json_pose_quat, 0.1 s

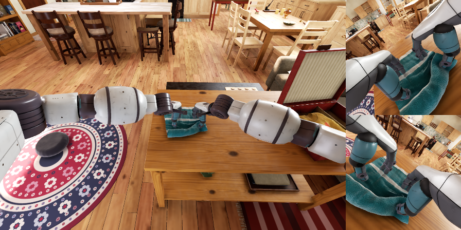R 779 -147 818, 3 9 -100, 98 21 5, 55, tips 22 20 153, 30 96 155, 6 96 154. L 781 -22 822, 1 -9 -100, -97 23 -3, 56, tips 21 -20 153, 30 -96 155, 6 -96 155. Base. Head 0 45. Camera 195 0 1449, 71 0 -71, 0 -100 0
{"right": {"position": [0.779, -0.147, 0.818], "rotation": [0.015, -0.626, -0.778, -0.046], "gripper": 0.055, "thumb": [0.022, 0.020, 0.153], "index": [0.030, 0.096, 0.155], "middle": [0.006, 0.096, 0.154]}, "left": {"position": [0.781, -0.022, 0.822], "rotation": [0.023, 0.619, -0.784, 0.039], "gripper": 0.056, "thumb": [0.021, -0.020, 0.153], "index": [0.030, -0.096, 0.155], "middle": [0.006, -0.096, 0.155]}, "base": [0.000, 0.000, 0.000], "head": [-0.002, 0.785]}

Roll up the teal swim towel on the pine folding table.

{"right": {"position": [0.779, -0.146, 0.825], "rotation": [0.013, -0.626, -0.778, -0.047], "index": [0.030, 0.095, 0.155], "middle": [0.006, 0.095, 0.154]}, "left": {"position": [0.781, -0.021, 0.828], "rotation": [0.020, 0.619, -0.784, 0.042], "gripper": 0.055}}
